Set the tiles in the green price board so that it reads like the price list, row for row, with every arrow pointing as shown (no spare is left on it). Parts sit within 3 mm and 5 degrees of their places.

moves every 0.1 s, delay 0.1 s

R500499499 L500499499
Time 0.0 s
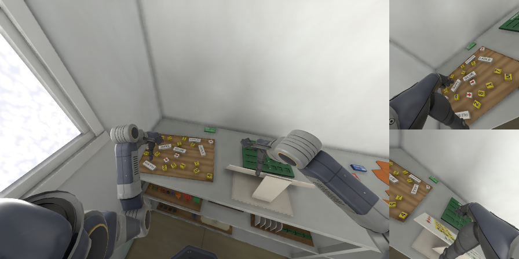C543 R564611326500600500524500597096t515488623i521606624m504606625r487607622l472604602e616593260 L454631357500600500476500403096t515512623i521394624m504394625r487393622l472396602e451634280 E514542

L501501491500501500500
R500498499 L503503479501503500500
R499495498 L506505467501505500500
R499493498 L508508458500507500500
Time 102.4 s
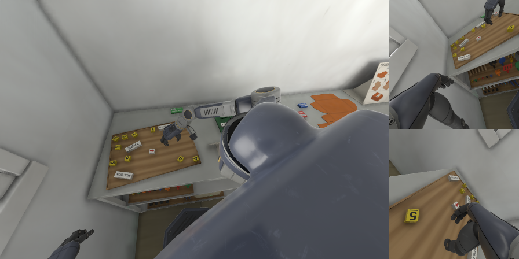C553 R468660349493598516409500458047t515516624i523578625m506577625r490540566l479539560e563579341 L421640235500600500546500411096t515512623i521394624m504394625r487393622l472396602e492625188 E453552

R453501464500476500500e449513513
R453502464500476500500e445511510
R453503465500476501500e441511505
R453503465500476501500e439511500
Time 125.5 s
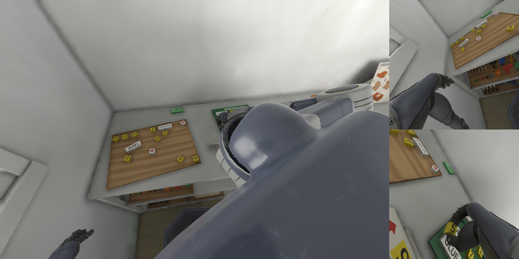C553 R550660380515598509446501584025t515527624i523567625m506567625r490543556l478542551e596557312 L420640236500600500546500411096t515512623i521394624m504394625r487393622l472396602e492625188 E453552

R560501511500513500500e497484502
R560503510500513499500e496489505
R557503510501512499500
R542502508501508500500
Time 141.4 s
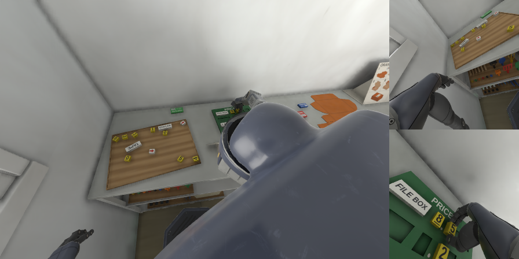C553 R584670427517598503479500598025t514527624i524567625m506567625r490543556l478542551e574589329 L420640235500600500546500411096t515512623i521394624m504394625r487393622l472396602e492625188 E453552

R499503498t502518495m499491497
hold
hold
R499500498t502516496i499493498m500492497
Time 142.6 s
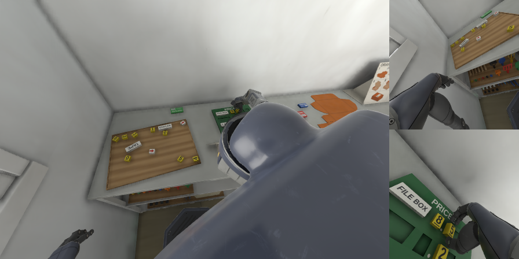C553 R582667427517599503478501598039t514521624i524574625m506574626r490541557l478541552e576588328 L420640235500600500546500411096t515512623i521394624m504394625r487393622l472396602e492625188 E453552

R455484484500495502500r500499503l500499503
R446490481499494502500r500500502l500500502
R443492482499494502500r500500502
R443494481499494502500r500500502l501500502e501487503
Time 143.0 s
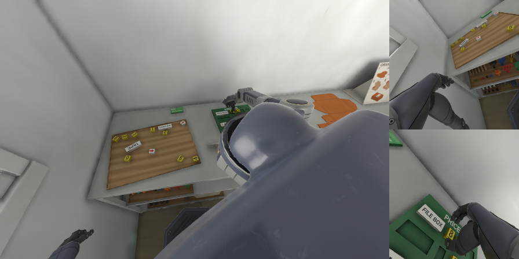C553 R563661421515599504471500596043t515518624i524576625m506576626r490541562l478540556e583579326 L420640235500600500546500411096t515512623i521394624m504394625r487393622l472396602e492625188 E453552

R443495481500494502500r500500502e498488506
R444497481500494502500r500500502l500500502e494494509
R444497482499494502500r500500502l500500502e491499510
R443497482499494502500e489503510
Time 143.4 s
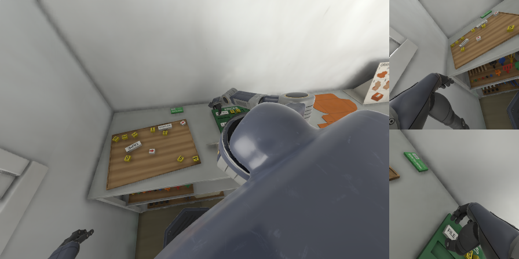C553 R538659413512599505462500593043t515518624i524576625m506576626r490541565l478540558e583574328 L420640235500600500546500411096t515512623i521394624m504394625r487393622l472396602e492625188 E453552

R443498481499494502500r500499501e487506511
R444499481499494502500e485507512
R444499482499494502500e482508513
R444499482499494502500e479509514
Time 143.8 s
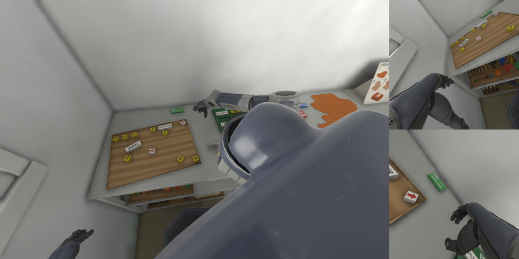C553 R513659406509599505454500589043t515518624i524576625m506576626r490540566l478540559e577576332 L420640235500600500546500411096t515512623i521394624m504394625r487393622l472396602e492625188 E453552

R443500481499494501500e476509515
R444500481500494501500e473509515
R444500481500493502500e471510514
R444500482499493502500e468509514
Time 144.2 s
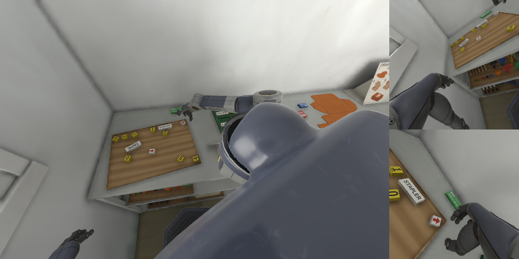C553 R489659398507600504446500584043t515518624i524576625m506576626r490540566l478540559e567580339 L420640235500600500546500411096t515512623i521394624m504394625r487393622l472396602e492625188 E453552

R444501482499494501500e465507514
R444501482499494501500e462507513
R445501482499494502500e462507510
R444501481499494502500e459506508
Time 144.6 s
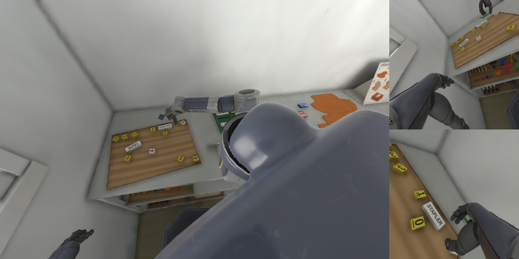C553 R464660391505600503438501578043t515518624i524576625m506576626r490540566l478540559e552583345 L421640235500600500546500411096t515512623i521394624m504394625r487393622l472396602e493625188 E453552

R444502482500494502500e456505506
R444503482500494501500e453504504
R444502482499494501500e452502501
R445503481499494502500e452504497
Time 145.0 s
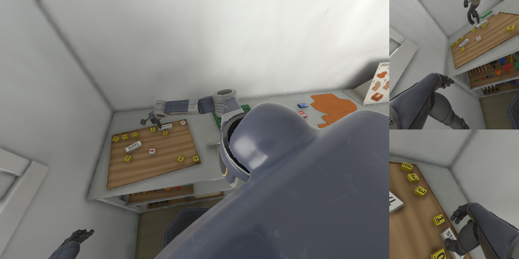C553 R439661383503600502431501572043t515518624i524576625m506576626r490540566l478540559e533586348 L421640235500600500546500411096t515512623i521394624m504394625r487393622l472396602e493625188 E453552

R445504482499494502500e451504493
R446506482499494501500e450504488
R449506483500494501500e451505484
R461508487500495501500e461505484
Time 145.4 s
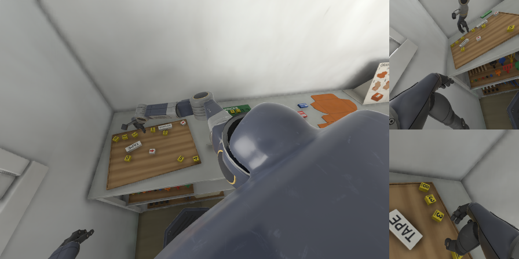C553 R415664376501600500425501566043t515518624i524576625m506576626r490540566l478540559e511587345 L421640235500600500546500411096t515512623i521394624m504394625r487393622l472396602e493625188 E453552

R474508491500497501500e472504486
R487506496
R496503498
R501501500
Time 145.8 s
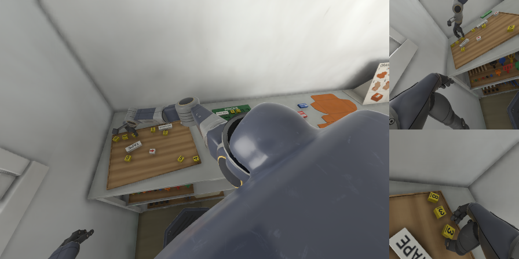C553 R405667373500600500422501563043t515518624i524576625m506576626r490540566l478540559e498589339 L421640235500600500546500411096t515512623i521394624m504394625r487393622l472396602e493625188 E453552

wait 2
R501499499
R501500499t500504500i500497500m501495499
R502506499t500512500i500489500m501488499
R503511499m500488500
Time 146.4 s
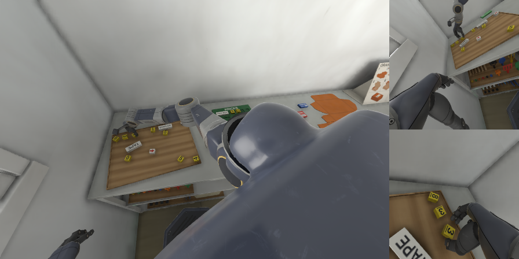C553 R405668373500600500422500563042t515518624i524575625m506575625r490540566l478540559e498589339 L421640235500600500546500411096t515512623i521394624m504394625r487393622l472396602e493625188 E453552

R502508499t500502500i499500500m500499500
R501502499t501513497i499495499m499495498r500500498l501500499
Rt503526491i498488497m499488495r500500497l501500497
Rt504535485i498481494m499482492
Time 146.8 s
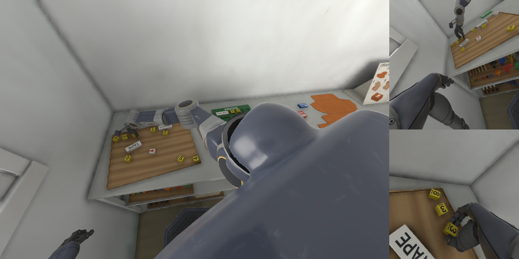C553 R406671373500600500422500563025t515528624i523568625m506567625r490540565l479540559e497591338 L421640235500600500546500411096t515512623i521394624m504394625r487393622l472396602e493625188 E453552

R501496499r500500497
R501493499i498482494m500482493r500500497l500500498
R501487499t503530487i498483495m500483493l500500498
R501482500t503528489i498484495m499484494r500500497l500501498
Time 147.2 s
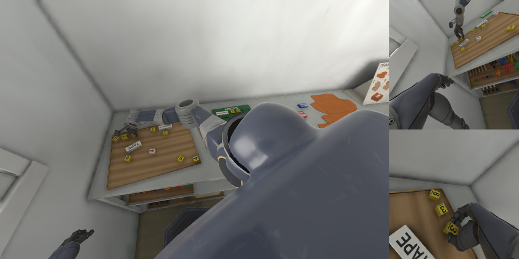C553 R406670373500600500422500563020t515531623i524566625m506565625r490540562l479540556e498590339 L421640235500600500546500411096t515512623i521394624m504394625r487393622l472396602e493625188 E453552

R501479500t502525490i498486496m498486494l500501498
R500478499t502522492i498488496m498488495r500501497l500501498
R501480499t502519494i498490497m499490496l500501498e504488506
R501483498t502517494i499491497l500501498
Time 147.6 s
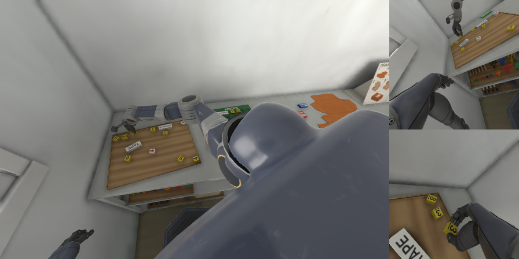C553 R406662373500600500422500563020t515530624i524566625m506565625r490540559l478541553e500587341 L421640235500600500546500411096t515512623i521394624m504394625r487393622l472396602e493625188 E453552

R501490499t502516495i499491498m500491497r500501499
Ri499492498
Rt501518494i499491497m500490496r500501499
R500499499t501519494i499490497r499501499
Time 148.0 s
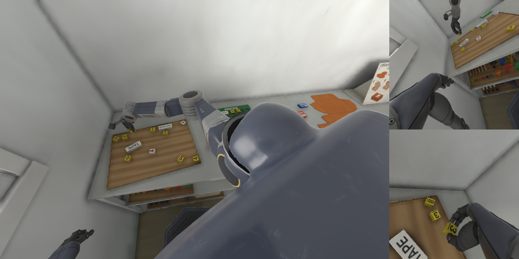C553 R406657373500600500422500563021t515530624i523566625m506565625r490541557l478542551e501584343 L421640235500600500546500411096t515512623i521394624m504394625r487393622l472396602e493625188 E453552

hold
Rt502521493i499490497m500489496r499502499 B496495500
B490487500
B483477500
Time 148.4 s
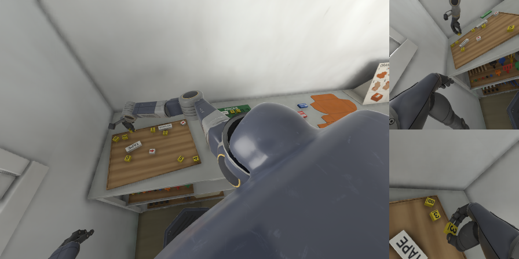C553 R406657373500600500422500563021t515530624i524566625m506565625r490542556l478542551e502584343 L421640235500600500546500411096t515512623i521394624m504394625r487393622l472396602e494625188 E453552

B476469500
R505498501500500501500 B470461500
B466455500
B463451500
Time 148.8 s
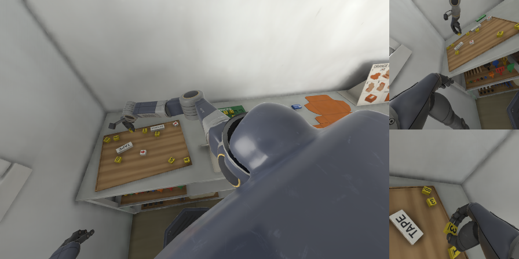C553 R407657373500600500422500563021t515530624i524566625m507565625r489543556l478542551e503584343 L422640235500600500546500411096t515512623i521394624m504394625r487393622l472396602e495624188 E453552

B461450500
B461449500
R501499499 B461449500
B463452500
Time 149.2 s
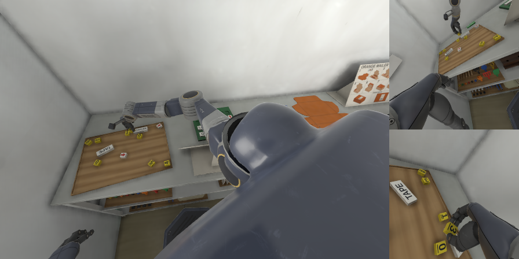C553 R406657373500600500422500563021t515530624i524566625m507565625r489543556l478542551e501584343 L421640235500600500546500411096t515512623i521394624m504394625r487393622l472396602e493625188 E453552

B467456500
B471462500
B476469500
B483478500
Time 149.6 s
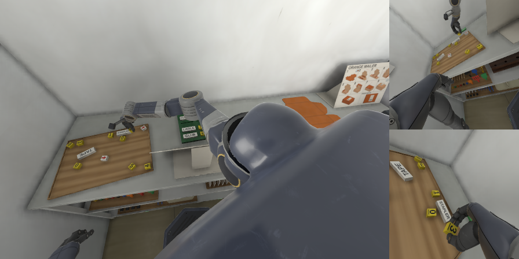C553 R405657373500600500422500563021t515530624i524566625m507565625r489543556l478542551e500584342 L420640235500600500546500411096t515512623i521394624m504394625r487393622l472396602e492625188 E453552

B491487500
hold
hold
hold
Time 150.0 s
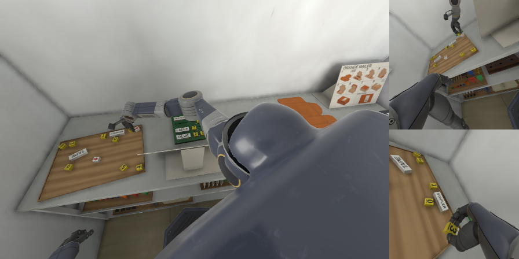C553 R405657373500600500422500563021t515530624i524566625m507565625r489543556l478542551e499584342 L420640235500600500546500411096t515512623i521394624m504394625r487393622l472396602e491625188 E453552

hold
hold
hold
hold
